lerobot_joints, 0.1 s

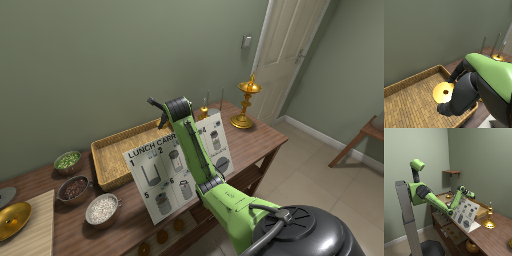R joints 36 11 111 -100 59, 628 -225 234, 42 34 -84, 64 -77 1, 30, tips 14 16 124, 15 77 125, 6 45 63, -10 43 56. Torso joints 696. Base. Head -33 40. Camera 122 -46 641, 64 -42 -64, -55 -84 0
{"j1.pos": 36.3, "j2.pos": 11.0, "j3.pos": 111.0, "j4.pos": -100.4, "j5.pos": 58.6, "grip.pos": 32, "thumb_x.pos": 14.5, "thumb_y.pos": 15.6, "thumb_z.pos": 124.2, "index_x.pos": 14.6, "index_y.pos": 76.9, "index_z.pos": 125.3, "middle_x.pos": 6.5, "middle_y.pos": 45.1, "middle_z.pos": 63.0, "ring_x.pos": -10.2, "ring_y.pos": 43.5, "ring_z.pos": 55.6, "t1.pos": 696.3, "forward.pos": 0.0, "left.pos": 0.0, "turn_left.pos": 0.0, "pan.pos": -33.1, "tilt.pos": 40.0}

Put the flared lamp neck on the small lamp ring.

{"j1.pos": 39.6, "j2.pos": 16.0, "j3.pos": 108.1, "j4.pos": -102.0, "j5.pos": 63.2, "grip.pos": 16, "thumb_x.pos": 16.2, "thumb_y.pos": 36.2, "thumb_z.pos": 120.2, "index_x.pos": 17.2, "index_y.pos": 56.5, "index_z.pos": 120.4, "middle_x.pos": 6.5, "middle_y.pos": 45.2, "middle_z.pos": 63.0, "ring_x.pos": -10.2, "ring_y.pos": 43.5, "ring_z.pos": 55.6, "t1.pos": 696.3, "forward.pos": 0.0, "left.pos": 0.0, "turn_left.pos": 0.0, "pan.pos": -33.0, "tilt.pos": 40.1}
